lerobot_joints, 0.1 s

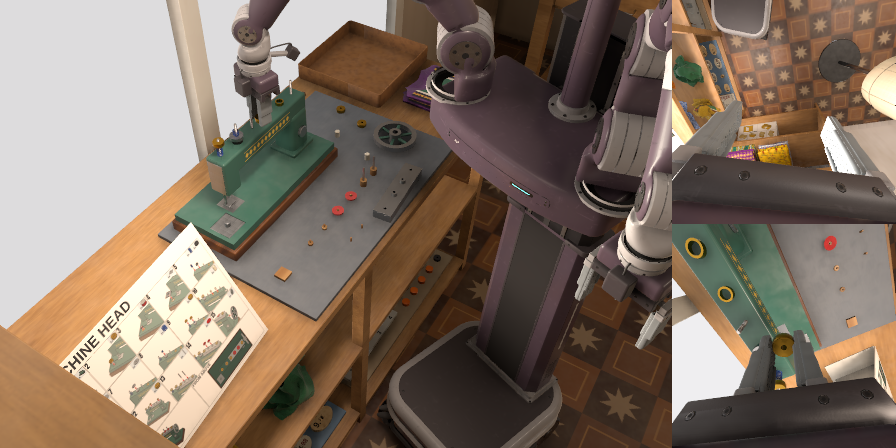R joints 44 31 21 92 -1 35 -48, 358 -480 294, 0 -1 -100, -7 100 -1, 24. L joints 36 -13 36 107 0 51 -36, 294 359 432, 0 0 -100, 0 100 0, 94. Torso joints 939. Base. Camera 946 574 1230, -41 -54 -73, -79 61 -1
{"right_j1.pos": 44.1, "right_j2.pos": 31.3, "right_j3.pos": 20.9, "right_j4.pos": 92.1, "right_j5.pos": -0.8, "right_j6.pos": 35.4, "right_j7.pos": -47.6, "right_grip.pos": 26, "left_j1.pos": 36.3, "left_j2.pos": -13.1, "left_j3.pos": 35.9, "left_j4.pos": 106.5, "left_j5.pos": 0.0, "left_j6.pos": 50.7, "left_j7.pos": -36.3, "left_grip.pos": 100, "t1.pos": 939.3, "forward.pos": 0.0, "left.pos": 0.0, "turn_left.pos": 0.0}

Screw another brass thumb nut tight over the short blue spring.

{"right_j1.pos": 43.1, "right_j2.pos": 36.2, "right_j3.pos": 17.7, "right_j4.pos": 85.0, "right_j5.pos": -0.6, "right_j6.pos": 40.6, "right_j7.pos": -54.9, "right_grip.pos": 0, "left_j1.pos": 36.3, "left_j2.pos": -13.1, "left_j3.pos": 35.9, "left_j4.pos": 106.5, "left_j5.pos": 0.0, "left_j6.pos": 50.7, "left_j7.pos": -36.3, "left_grip.pos": 100, "t1.pos": 939.3, "forward.pos": 0.0, "left.pos": 0.0, "turn_left.pos": 0.0}
